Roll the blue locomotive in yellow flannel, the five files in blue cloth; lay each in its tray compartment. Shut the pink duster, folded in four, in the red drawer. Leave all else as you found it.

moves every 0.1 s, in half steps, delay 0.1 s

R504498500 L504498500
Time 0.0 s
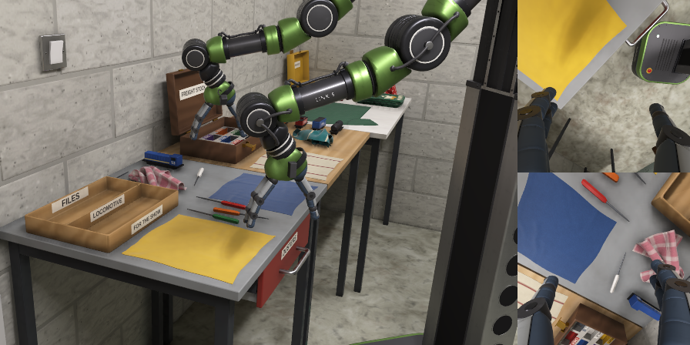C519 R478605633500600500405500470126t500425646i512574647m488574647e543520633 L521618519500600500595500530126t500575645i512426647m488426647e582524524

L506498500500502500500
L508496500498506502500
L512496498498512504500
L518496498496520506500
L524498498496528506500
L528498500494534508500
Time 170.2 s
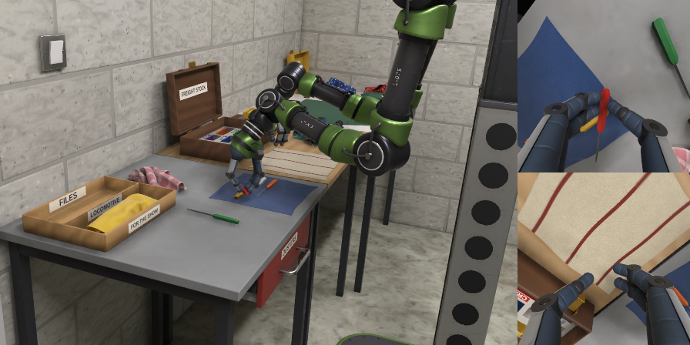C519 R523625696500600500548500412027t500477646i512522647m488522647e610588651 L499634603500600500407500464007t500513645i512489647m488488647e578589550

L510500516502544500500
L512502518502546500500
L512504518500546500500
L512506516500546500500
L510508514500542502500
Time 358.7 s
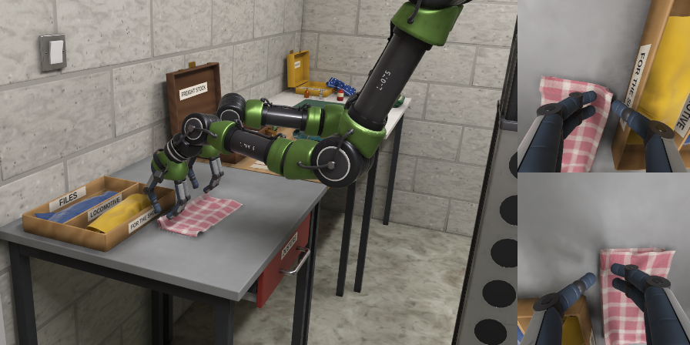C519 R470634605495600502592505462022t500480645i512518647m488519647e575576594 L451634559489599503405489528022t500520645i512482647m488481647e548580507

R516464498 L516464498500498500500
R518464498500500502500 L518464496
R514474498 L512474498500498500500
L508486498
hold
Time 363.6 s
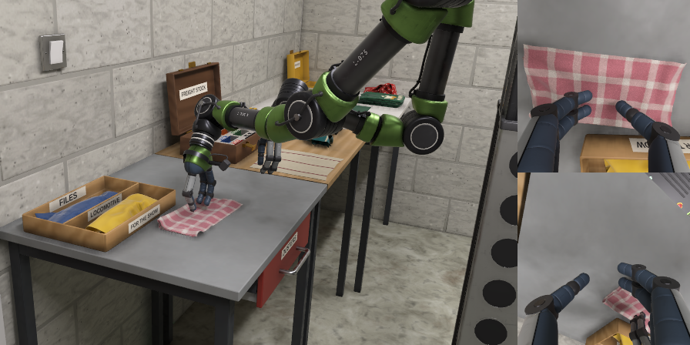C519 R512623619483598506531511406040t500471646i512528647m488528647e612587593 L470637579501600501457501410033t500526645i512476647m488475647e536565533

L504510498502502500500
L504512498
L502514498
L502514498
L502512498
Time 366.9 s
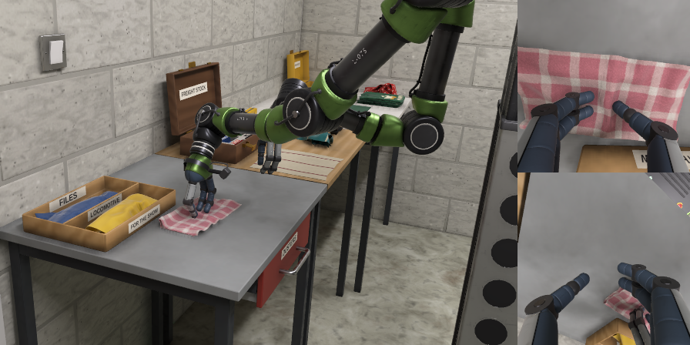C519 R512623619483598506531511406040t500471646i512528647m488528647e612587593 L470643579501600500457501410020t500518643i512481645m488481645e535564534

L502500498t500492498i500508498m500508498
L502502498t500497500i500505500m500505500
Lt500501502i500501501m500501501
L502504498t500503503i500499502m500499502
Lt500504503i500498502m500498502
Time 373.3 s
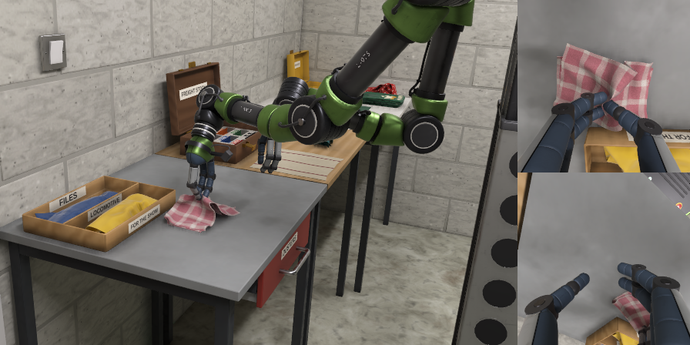C519 R512621619483598506531511406040t500471646i512528647m488528647e612585593 L471630579501600502457502410000t500508645i512496646m488495647e538566531

R502434500e492448500 L502434498e496446502
R502438498e494448500 L502440498e498446502
R502444498e494448500 L502444498e496446502
R502448498e496448500 L502448498e496446502
R502450498e496448500 L502448498e496446502
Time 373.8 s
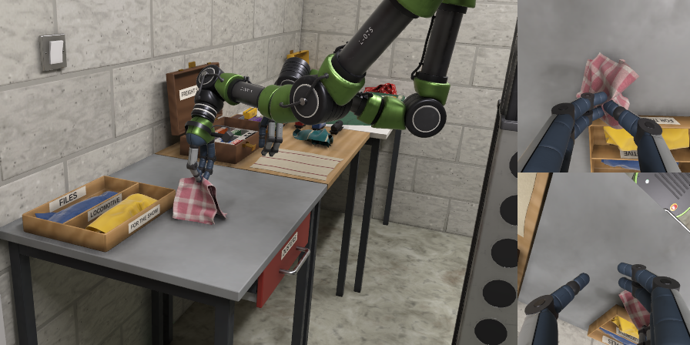C519 R512608619483598506531511406040t500471646i512528647m488528647e611574593 L471618579501600502457502410000t500508645i512496646m488495647e538555531

R502448498e496448500 L502448498e496446502
R502452498e496448500 L502452498e496444502
R502464498e498450500 L502462498e496446504
hold
hold
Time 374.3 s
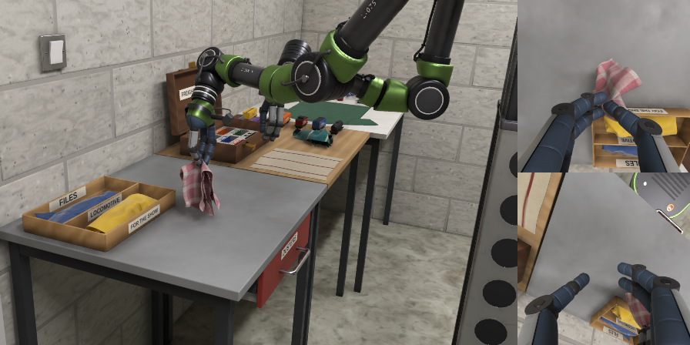C519 R512598619483598506531511406040t500471646i512528647m488528647e611563593 L471607579501600502457502410000t500508645i512496646m488496647e538544531

hold
R500496500500500500500
hold
hold
hold
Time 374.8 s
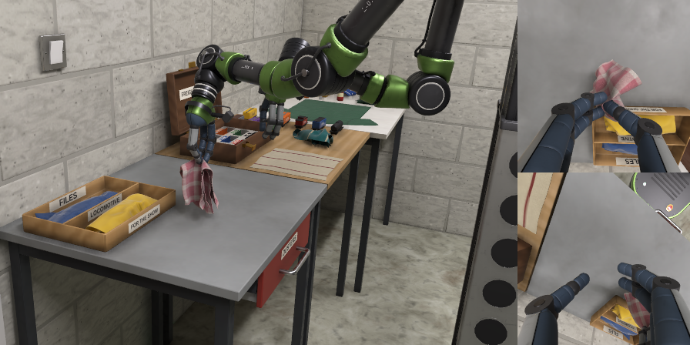C519 R512597619483598506531511406040t500471646i512528647m488528647e612561593 L471606579501600502457502410000t500508645i512496646m488496647e538542531

hold
hold
hold
hold
hold
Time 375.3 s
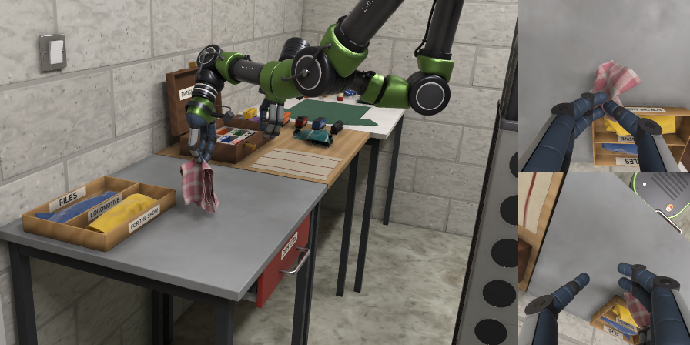C519 R512597619483598506531511406040t500471646i512528647m488528647e611561593 L471606579501600502457502410000t500508645i512496646m488496647e538542531

hold
hold
hold
hold
hold
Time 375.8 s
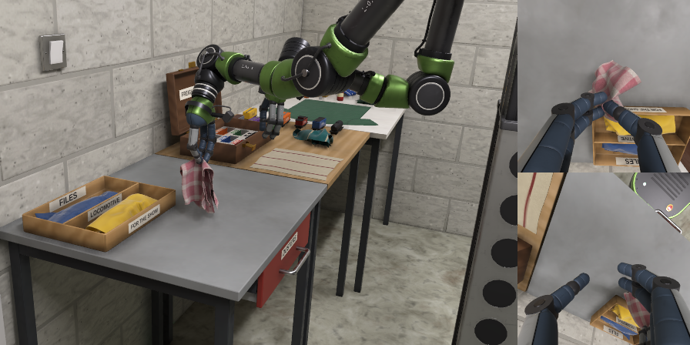C519 R512597619483598506531511406040t500471646i512528647m488528647e611561593 L471606579501600502457502410000t500508645i512496646m488496647e538542531

hold
hold
B496495500
B487485500
B477474500
B470466500
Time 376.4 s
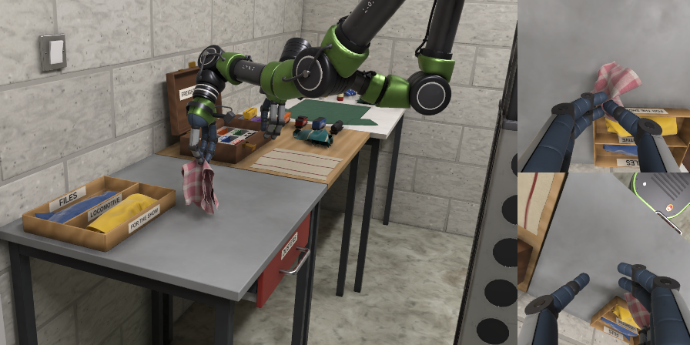C519 R514597620484599506531511406040t500471646i512528647m488528647e615561595 L473607580502600502457503410000t500508645i512496646m488496647e541542533

B468464500
B471468500
B480477499
B491490500
hold
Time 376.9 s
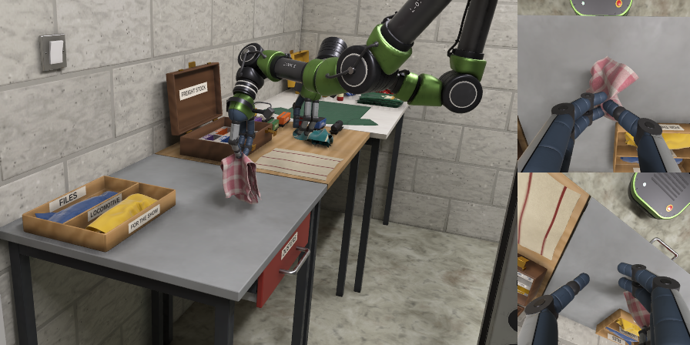C519 R538597632482598505531510405040t500471646i512528647m488528647e635561605 L497605592500600502456501410000t500508645i512496646m488496647e561542543

hold
hold
L508496504500500500500
hold
L512494504
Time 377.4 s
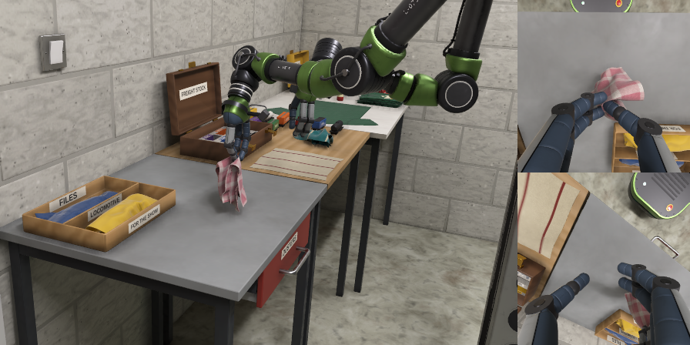C519 R534597630484599506531511406040t500471646i512528647m488528647e635561605 L493607590502600502457503410000t500508645i512496646m488496647e561542543

hold
hold
hold
hold
hold
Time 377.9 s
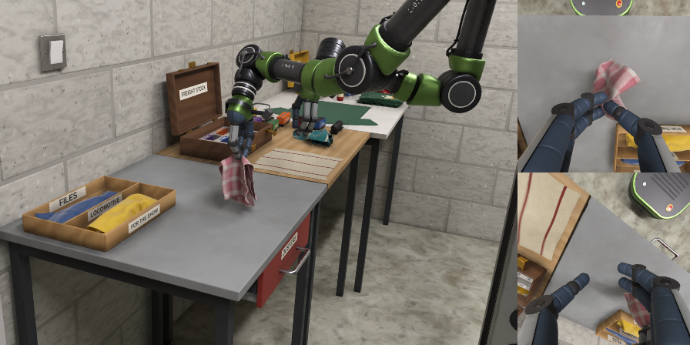C519 R536597632483598505531511406040t500471646i512528647m488528647e635561605 L495606591502600502457503410000t500508645i512496646m488496647e561542543

hold
hold
hold
hold
hold
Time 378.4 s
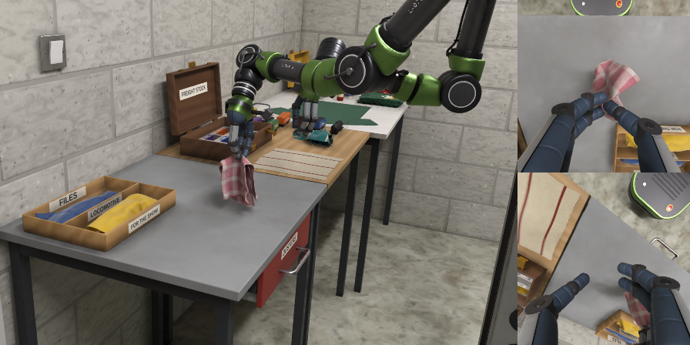C519 R536597631483598506531511406040t500471646i512528647m488528647e635561605 L495606591501600502457502410000t500508645i512496646m488496647e561542543

hold
hold
hold
hold
hold
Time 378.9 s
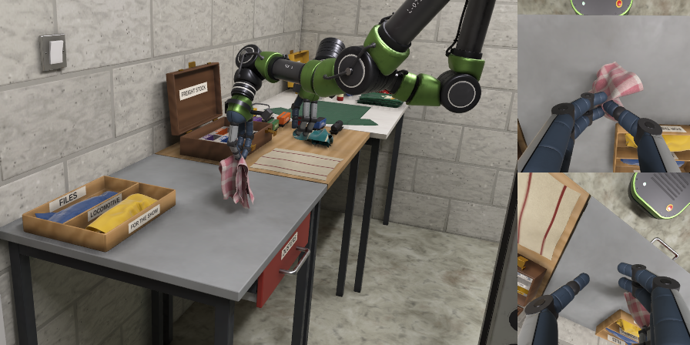C519 R536597631483598506531511406040t500471646i512528647m488528647e635561605 L495606591502600502457503410000t500508645i512496646m488496647e561542543

hold
hold
hold
hold
hold
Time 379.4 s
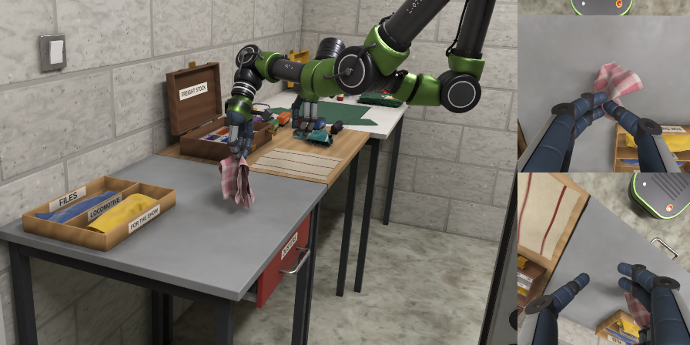C519 R536597631483598506531511406040t500471646i512528647m488528647e635561605 L495606591502600502457503410000t500508645i512496646m488496647e561542543

hold
hold
hold
R516506488496512504500t500503500i500497500m500497500
R532514478490524508500t500504499i500496499m500497499
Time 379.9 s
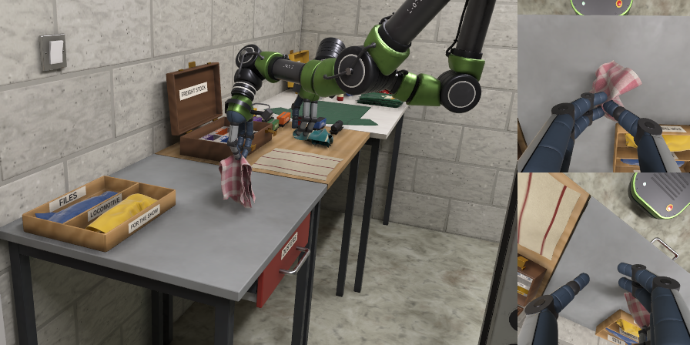C519 R536597631483598506531511406040t500471646i512528647m488528647e635561605 L495606591502600502457503410000t500508645i512496646m488496647e561542543

R542520467486532510500t500502500i500498500m500497500
R543522463486534510500t500505499i500495499m500496499
R541524461486536510500t500500501i500501500m500499500
R539526461486536510500t500499500i500501500
R535528461486536510500
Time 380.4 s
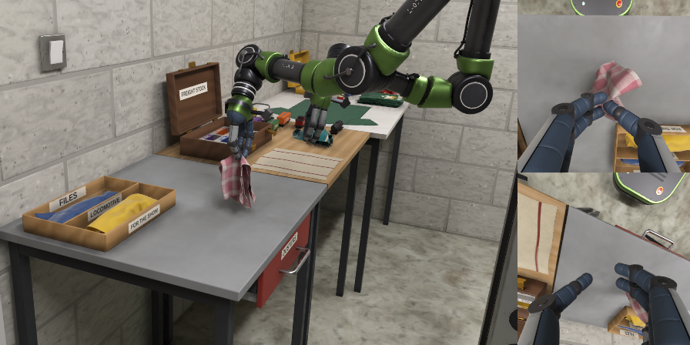C519 R543601625477597501509503400031t500476645i512523646m488524646e643561604 L495606591502600502457503410000t500508645i512496646m488496647e561542543

R535530459486536510500t500499500
R533530459486534510500
R531532460486534510500
R527534458486534510500
R525536458486536510500
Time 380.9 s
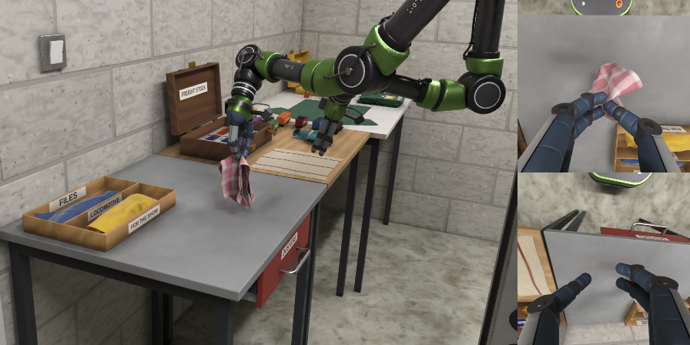C519 R550608617469595498482492402034t500474645i512525646m488524646e651561605 L495606591502600502457503410000t500508645i512496646m488496647e561542543

R523536456484536512500
R521540454484536512500
R519544450484534510500
R517546446486534510500
R517548442486534510500
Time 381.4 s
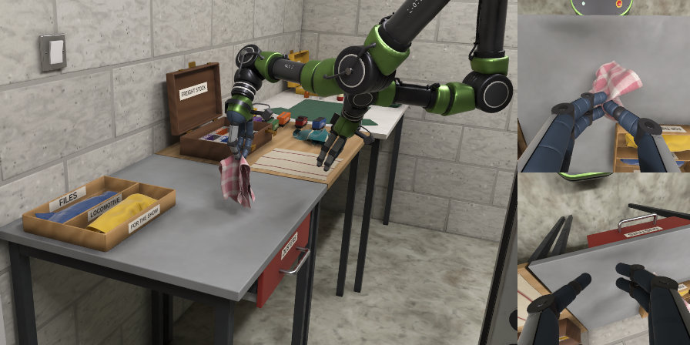C519 R555617607461592497458479412034t500474645i512525646m488524646e655560607 L495606591502600502457503410000t500508645i512496646m488496647e561542543

R515552440486536510500
R513554440486536510500
R509552442484536512500
R507552444484534512500
R503550446484534510500
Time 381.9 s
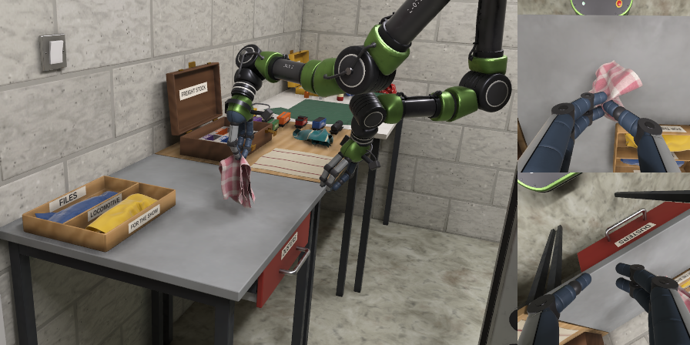C519 R558628594453588500438467429034t500474645i512525646m488524646e654560609 L495606591502600502457503410000t500508645i512496646m488496647e561542543

R499548450486534510500
R497546456486536510500
R493544462484536510500
R491540466484534510500
R490538468484534512500
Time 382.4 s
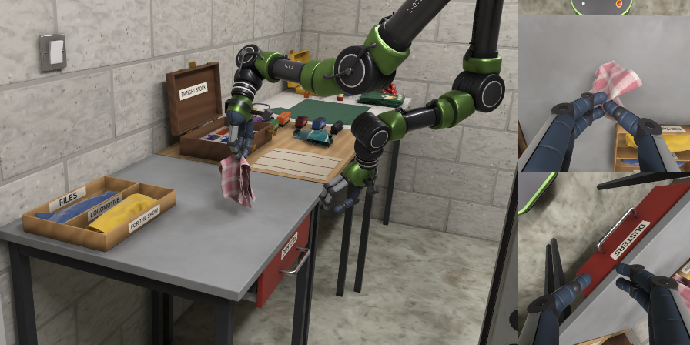C519 R558639584446584504425454452034t500474645i512525646m488524646e650561608 L495606591502600502457503410000t500508645i512496646m488496647e561542543

R492538470486534512500
R492538472486534510500
R490536472486534510500
R490534474484536510500
R488534474484536510500
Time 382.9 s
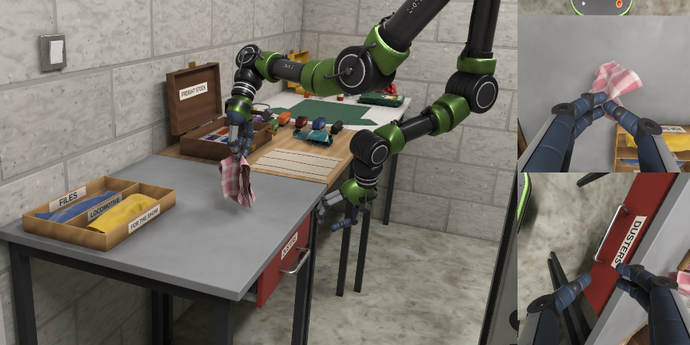C519 R555648578441580510420444478034t500474645i512525646m488524646e645561606 L495606591502600502457503410000t500508645i512496646m488496647e561542543

R490534476486534510500
R488532478486534510500
R488530480486534512500
R486530482484534512500
R486528484486534512500
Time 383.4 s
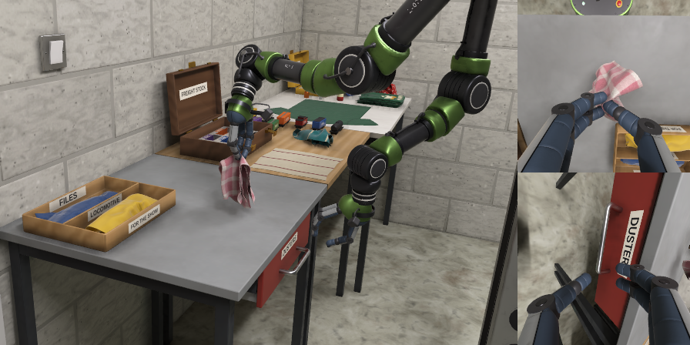C519 R552655573438577518423436506034t500474645i512525646m488524646e639561603 L495606591502600502457503410000t500508645i512496646m488496647e561542543

R486526486486532510500
R490516490490524506500
hold
hold
hold
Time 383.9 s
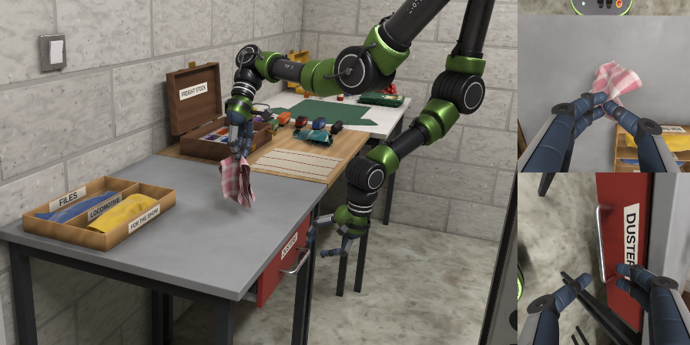C519 R549660571438574525431433527034t500474645i512525646m488524646e634561600 L495606591502600502457503410000t500508645i512496646m488496647e561542543

hold
hold
hold
R500500500
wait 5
R500500500
R496502502
R492504504
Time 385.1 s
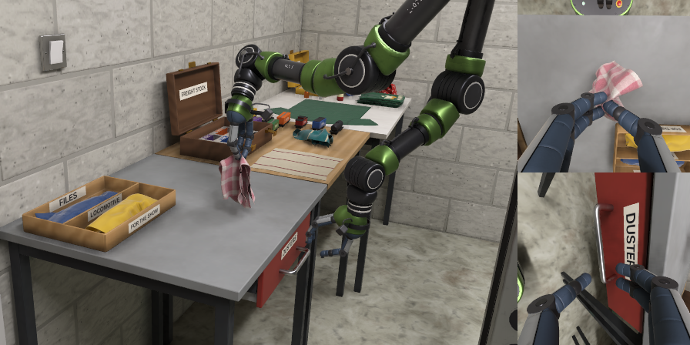C519 R549660571438575525431433528034t500474645i512525646m488524646e634561600 L495606591502600502457503410000t500508645i512496646m488496647e561542543

R490506504500498502500
R490508502
R490508502
R490506502
R490506502
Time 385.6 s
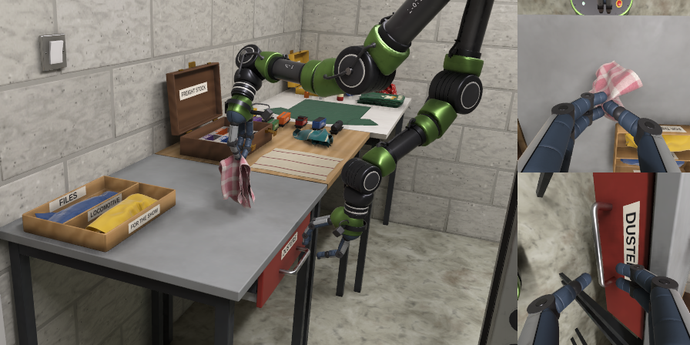C519 R547662572437574524431433527034t500474645i512525646m488524646e632561599 L495606591502600502457503410000t500508645i512496646m488496647e561542543

R492508502
R492510502
R492508502
R492508502
R494510502
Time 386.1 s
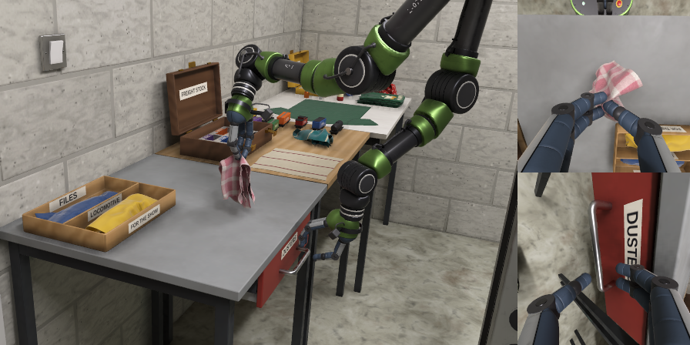C519 R544664572437574524431433527034t500474645i512525646m488524646e629560597 L495606591502600502457503410000t500508645i512496646m488496647e561542543

R494510502
R494510500
R494510500
R496512500
R496512502
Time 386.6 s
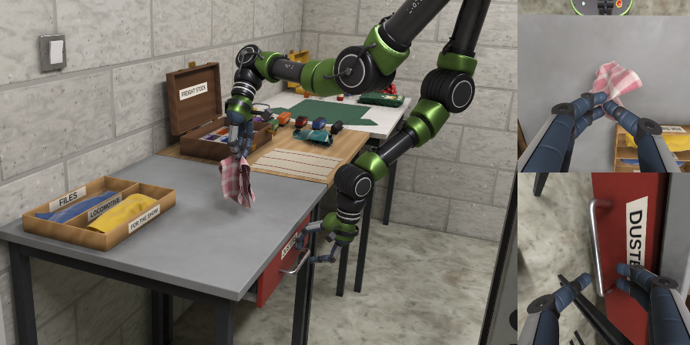C519 R543666573437574524431433527034t500474645i512525646m488524646e625559596 L495606591502600502457503410000t500508645i512496646m488496647e561542543

R496512500
R498512500
R500514500
R500514500
R500512500
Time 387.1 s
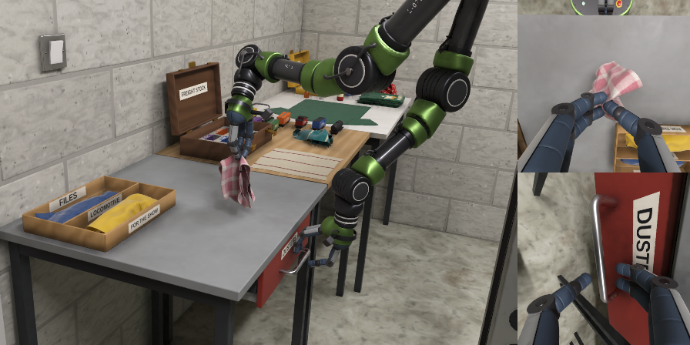C519 R542669573437574524431433527034t500474645i512525646m488524646e622559594 L495606591502600502457503410000t500508645i512496646m488496647e561542543

R500512500
R500512502t500505500i500495500m500496500
R498508500
R496504502t500505500i500495500
R498504502t500505500i500495500m500496500
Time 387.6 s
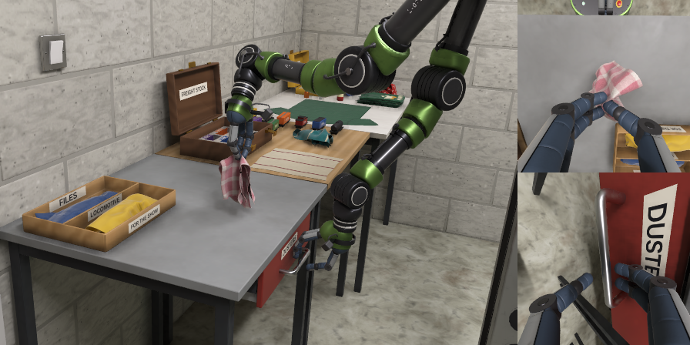C519 R541672573437574524431433527028t500477645i512522647m488522646e618557592 L495606591502600502457503410000t500508645i512496646m488496647e561542543

R496504502t500505500i500495500m500496500
R496504502t500505500i500495500
R494502502t500505500i500495500m500496500
Rt500505500i500495500m500496500
R496500502t500505500i500495500
